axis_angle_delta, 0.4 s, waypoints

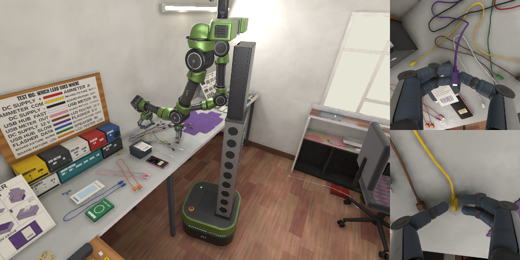R 349 -77 808, -2 -5 -100, 20 -98 4, 20, tips 0 -19 129, 12 18 131, -12 18 130. L 547 95 956, 21 -1 -98, -75 -65 -15, 8, tips 0 13 128, 12 -12 131, -12 -12 130. Base. Camera -265 1282 1757, 28 -82 -50, -94 -34 2

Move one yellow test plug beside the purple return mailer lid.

right position: 0.0 -0.1 -1.5; rotation: 0.23 -0.97 0.08 0.2; gripper: 2.0; thumb: 0.0 0.0 0.0; index: 0.0 0.0 0.0; middle: 0.0 0.0 0.0
left position: -0.1 0.0 0.0; rotation: -0.99 0.08 0.09 0.1; gripper: 0.0; thumb: 0.0 -0.3 -0.2; index: 0.0 0.5 -0.3; middle: 0.0 0.4 -0.2
base: 0.0 0.0 0.0
